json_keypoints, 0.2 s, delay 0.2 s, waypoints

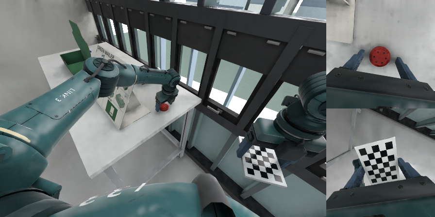R 332 -181 184, 0 -1 -100, 1 -100 1, 89. L 625 169 18, 14 20 -97, 82 -58 0, 85. Base. Head 16 44. Camera 108 23 519, 69 20 -70, 28 -96 0
{"right": {"points": [332.9, -179.7, 304.1, 331.9, -125.9, 183.7, 333.1, -235.3, 184.5]}, "left": {"points": [607.8, 145.1, 134.4, 667.6, 138.6, 18.0, 581.6, 199.4, 18.1]}, "base": [0.0, 0.0, 0.000], "head": [0.286, 0.773]}

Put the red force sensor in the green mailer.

{"right": {"points": [333.7, -180.0, 304.3, 332.2, -131.2, 183.9, 333.2, -231.2, 184.8]}, "left": {"points": [606.7, 145.6, 134.6, 656.1, 145.9, 18.4, 592.3, 192.3, 18.1]}, "base": [-0.4, -0.2, -0.001], "head": [0.283, 0.772]}
